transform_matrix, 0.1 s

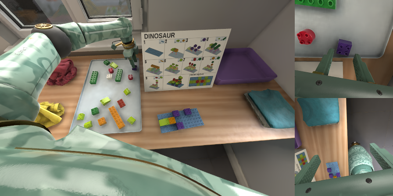R 417 -488 356, 0 0 -100, -85 -53 0, 110. L 638 261 53, 3 -13 -99, 99 15 1, 44. Base. Camera 175 20 508, 46 15 -87, 31 -95 0
right matrix: 0.533 -0.846 0.001 0.417 -0.846 -0.533 -0.003 -0.488 0.003 0.001 -1.000 0.356; gripper: 0.110
left matrix: -0.152 0.988 0.032 0.638 0.980 0.154 -0.127 0.261 -0.131 0.012 -0.991 0.053; gripper: 0.044
base: 0.000 0.000 0.000

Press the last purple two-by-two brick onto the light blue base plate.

left matrix: -0.136 0.990 0.029 0.637 0.982 0.139 -0.128 0.263 -0.130 0.011 -0.991 0.042
